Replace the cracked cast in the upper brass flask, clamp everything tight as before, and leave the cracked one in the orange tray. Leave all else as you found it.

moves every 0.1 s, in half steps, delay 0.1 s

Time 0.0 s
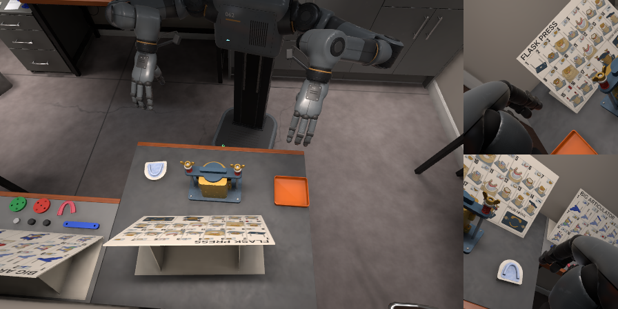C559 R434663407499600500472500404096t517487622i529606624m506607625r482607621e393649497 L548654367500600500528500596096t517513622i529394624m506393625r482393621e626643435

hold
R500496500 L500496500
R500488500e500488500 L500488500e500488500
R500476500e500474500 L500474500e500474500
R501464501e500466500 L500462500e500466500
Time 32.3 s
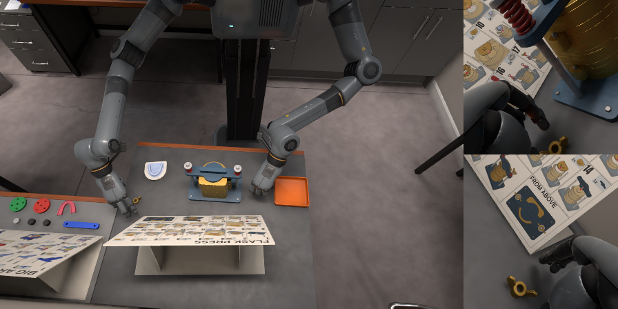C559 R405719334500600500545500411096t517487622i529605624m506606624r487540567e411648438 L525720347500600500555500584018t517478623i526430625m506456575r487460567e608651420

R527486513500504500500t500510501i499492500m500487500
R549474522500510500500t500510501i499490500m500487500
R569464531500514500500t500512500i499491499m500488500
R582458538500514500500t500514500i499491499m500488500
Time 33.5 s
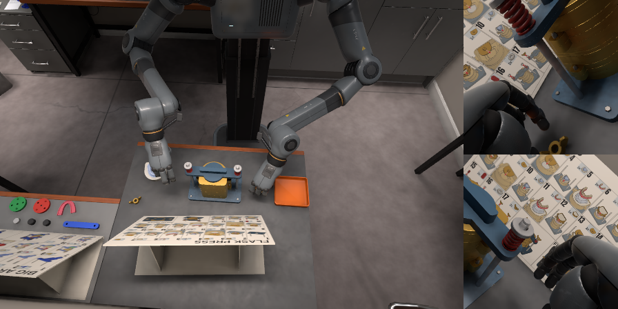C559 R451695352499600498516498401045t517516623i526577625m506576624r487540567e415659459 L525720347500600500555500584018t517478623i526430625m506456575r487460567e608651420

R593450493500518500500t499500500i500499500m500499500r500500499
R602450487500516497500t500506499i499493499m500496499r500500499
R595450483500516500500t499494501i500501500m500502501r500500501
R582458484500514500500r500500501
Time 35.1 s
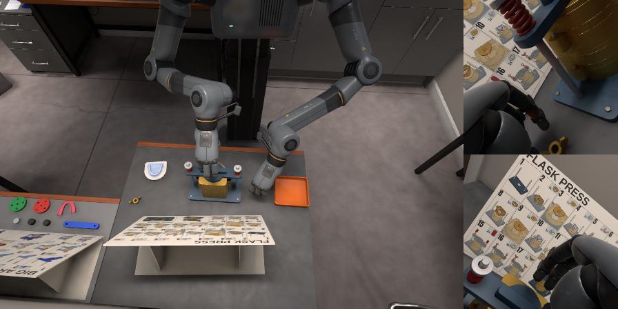C559 R485681348500600498494498400040t517519624i526575624m506574624r487540567e433666439 L525720347500600500555500584018t517478623i526430625m506456575r487460567e608651420

R500526500t500505500i500496500m500495500
R500530500t500504500i500496500m500496500
R500528500499500499500t500504500m500496500
R499522501t500504500i500496500m500495500 L500500500
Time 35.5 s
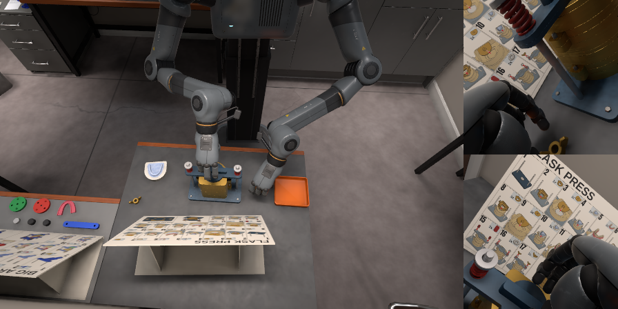C559 R484686347500600498494498400028t517525624i526570624m506569624r487540567e433667441 L525720347500600500555500584018t517478623i526430625m506456575r487460567e608651420

Rt500504500i500496500
R500502500t500504500m500495500 L500500500
Rt500504500i500496500m500495500
Rt500504500i500496500
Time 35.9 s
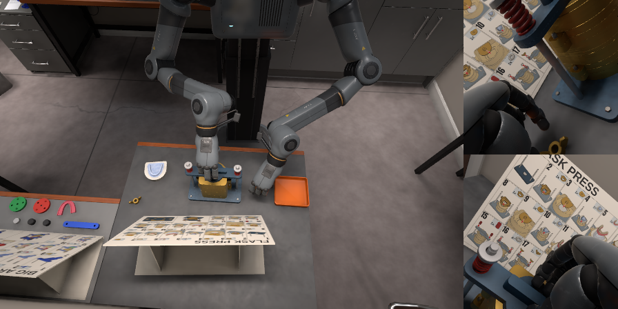C559 R484689348500600497494497400018t517530624i525565624m506563624r487540567e433667442 L525720347500600500555500584018t517478623i526430625m506456575r487460567e608651420

Rt500499500m500495500
Rt500499500i500496500m500495500
Ri500496500m500495500
Rm500501500
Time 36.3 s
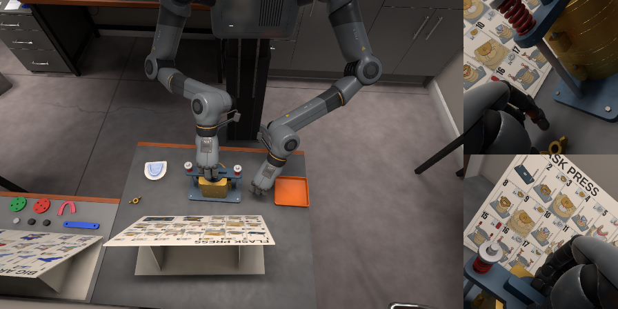C559 R484689348500600497494497400014t516530624i525561624m506559625r487540567e433667442 L525720347500600500555500584018t517478623i526430625m506456575r487460567e608651420

Ri500496500
Ri500496500
Rt500502499i500499500m500499499
Rt501512497i500496498m500494498r500500499
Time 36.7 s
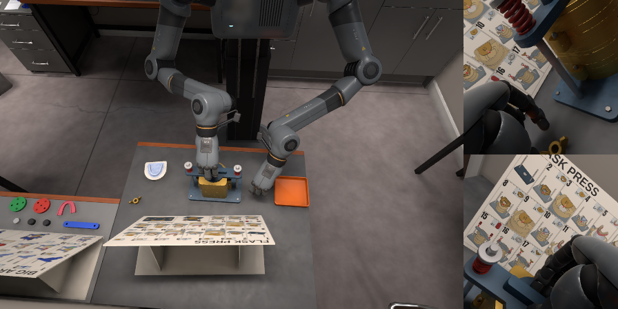C559 R484689347500600497494497400013t516529624i524558625m506559625r487540567e433667442 L525720347500600500555500584018t517478623i526430625m506456575r487460567e608651420

Rt502522493i499491496m500490495r500500497
Rt503528490i499487495m500487494
Rr500500497
Ri499487495r500500497
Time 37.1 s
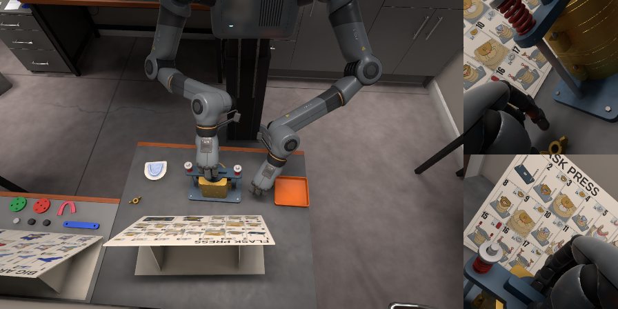C559 R484689348500600497494497400008t516532623i524557624m506557624r487540564e433667442 L525720347500600500555500584018t517478623i526430625m506456575r487460567e608651420

Rr500500497
Rr500500497
hold
Rt504526490r500501497
R500494500
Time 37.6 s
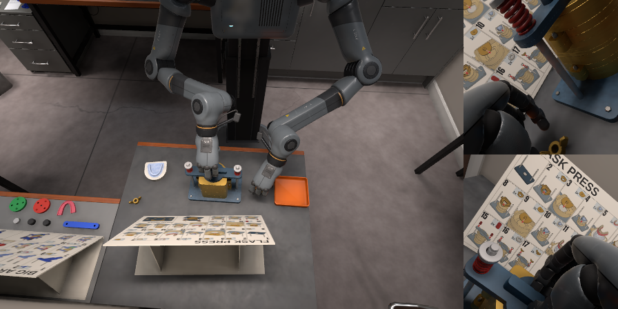C559 R484689348500600497494497400008t516532623i524557624m506557624r487540560e433667442 L525720347500600500555500584018t517478623i526430625m506456575r487460567e608651420

R500490500
Rm500487494r500501498
hold
hold
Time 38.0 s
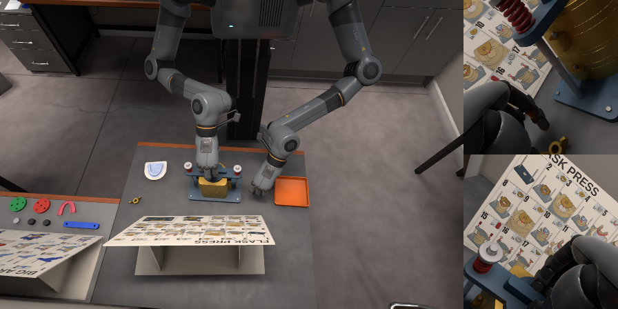C559 R484689347500600498494498400008t516532623i524557624m506557624r487542557e433667442 L525721347500600500555500584018t517478623i526430625m506456575r487460567e608651420

hold
Lt500504501i500494501m500500504r500500501
Lt500514502i501483502m500497520r500502513
Lt500525501i503471500m500476541r500489538
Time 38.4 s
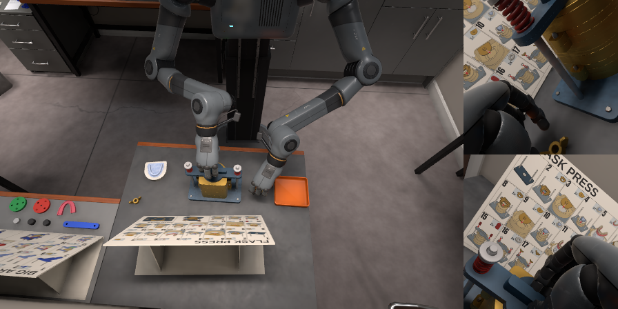C559 R484689347500600497494497400008t516532623i524557624m506557625r487542557e433667442 L525720347500600500555500584019t516478623i526429625m506456575r487460567e608651420

Lt501527499i503472498m500445544r497454553
Lt501523497m500447530r495436541
Li501491498m500462510r495444517
Lm500481500r498475501
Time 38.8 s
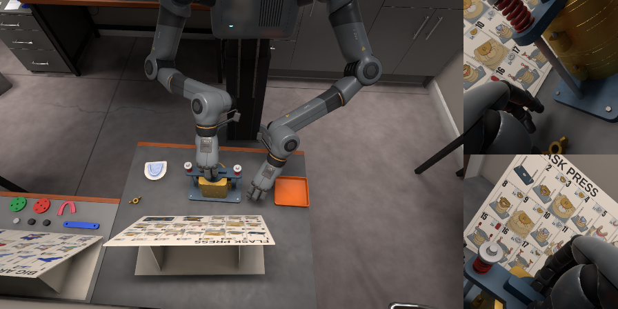C559 R484689347500600497494497400008t516532623i524557624m506557625r487542557e433667442 L525720347500600500555500584085t517506624i529398625m506412624r485424621e608651420

Lr499489498
hold
hold
hold
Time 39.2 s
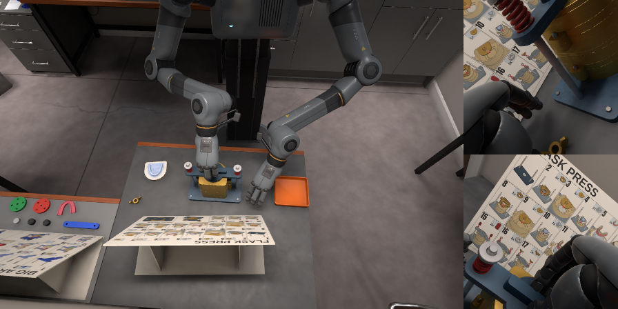C559 R484689347500600497494497400008t516532623i524557624m506557625r487542557e433667442 L525720347500600500555500584096t517513622i529394624m506394625r482395622e608651420

hold
R500492500499500501500 Lt500499500i500501500m500502500r500501500
R500490500
R501490501 Li500501500
R503492503 Lr500501500
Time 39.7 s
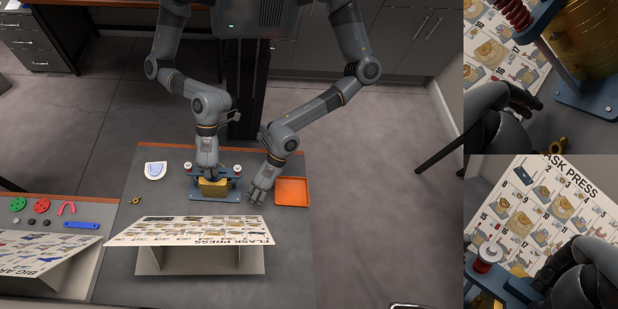C559 R484688347500600497494497400008t516532623i524557624m506557625r487542557e433667442 L525720347500600500555500584096t517512622i529396624m506395624r482394621e608651420

R504494504
R503496506
R500496506m500486493r500501500
R497494506
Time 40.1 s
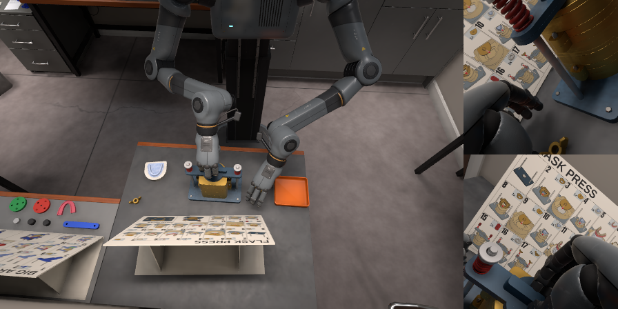C559 R484688348500600497494497400008t516533623i524557624m506557625r487542557e433667442 L525721347500600500555500584096t517511622i529396624m506395624r482395621e608651420

R497494503
R497494500
R499494499
R501494499
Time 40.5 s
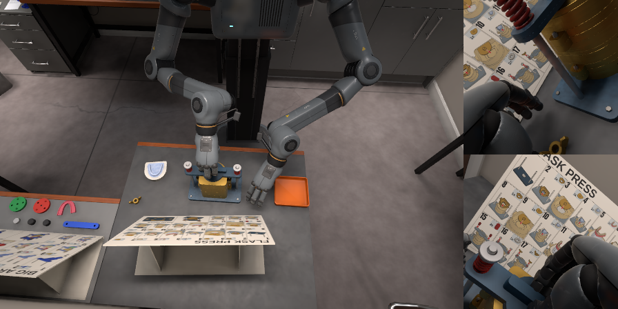C559 R484688348500600497494497400008t516533623i524557624m506557625r486543557e433667442 L525720347500600500555500584096t517511622i529396624m506395624r482395621e608651420

hold
R503494503
R501484504e493496493
R501472504
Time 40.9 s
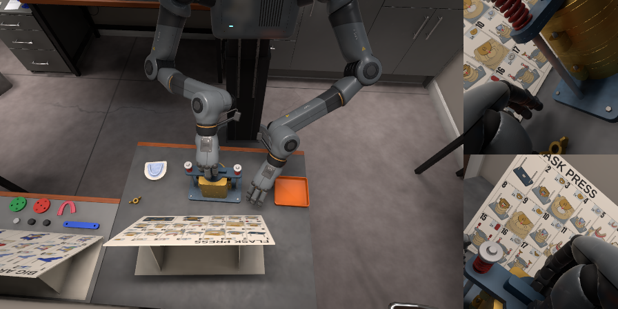C559 R484688348500600497494497400008t516532623i524557624m506557625r486543557e433667442 L525721347500600500555500584096t517511622i529396624m506395624r482395621e608651420

R500464503
R501460501
R501456501
R501454501
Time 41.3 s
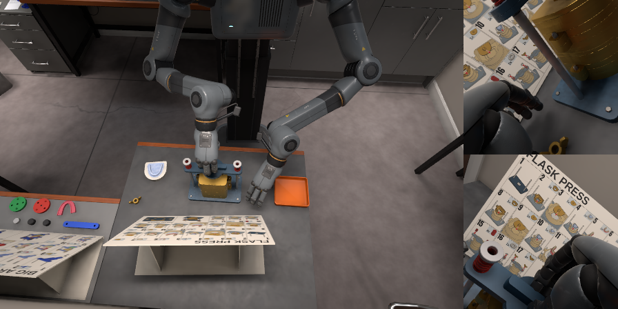C559 R484680348500600497494497400008t516533623i524557624m506557625r486543557e433666439 L525720347500600500555500584096t517511622i529396624m506395624r482395621e608651420

R500456503
R499460504
R498464510
R498470518 L500496503
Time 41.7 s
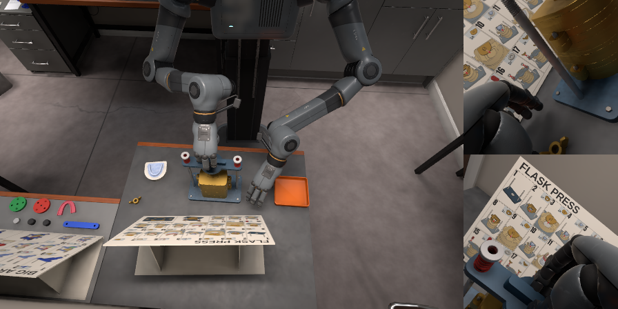C559 R484673348500600497494497400008t517532623i524557624m506557625r486543557e433665437 L525720347500600500555500584096t517511622i529396624m506395624r482395621e608651420

R494480540 L497486503
R488490559 L491472503500498500500
R484502575 L484448504500494500500
R479512582 L477428505500492500500
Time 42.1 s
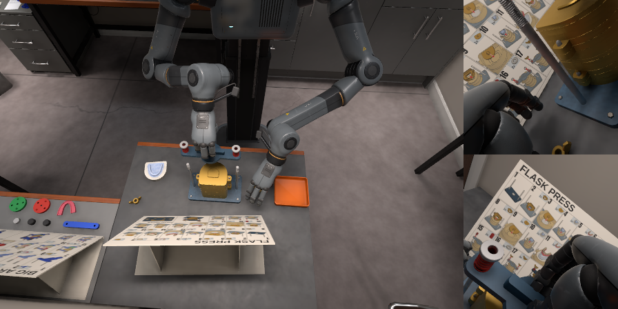C559 R483671357500600496494496400008t517532623i524557624m506557625r486543557e431666441 L524716347500600500554500584096t517511622i529396624m506395624r482395621e609650420

R476534573i499488495m500486492 L474414505500490500500e499478479
R475556555 L470408504500490500500
R474576536e472492580 L462412504500486500500
R474584525e475488572 L448422504500482500500
